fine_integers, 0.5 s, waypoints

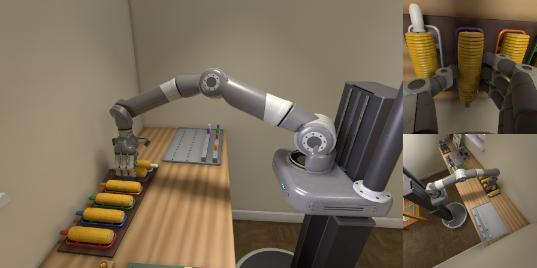R 774 -152 66, 0 5 -100, 7 100 5, 38, tips 0 -32 176, 30 29 178, 0 29 178, -30 29 178. Base. Camera 413 692 660, 4 -90 -43, -100 -4 1
77369,-15176,6584,-1118,-31375,-805,3824,0,-3233,17581,3034,2883,17809,0,2921,17781,-3034,2927,17785,0,0,0

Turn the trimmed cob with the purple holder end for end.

77353,-15283,4968,-1119,-31371,-803,4058,0,-3404,17592,3034,3048,17818,0,3090,17785,-3034,3094,17796,0,0,4
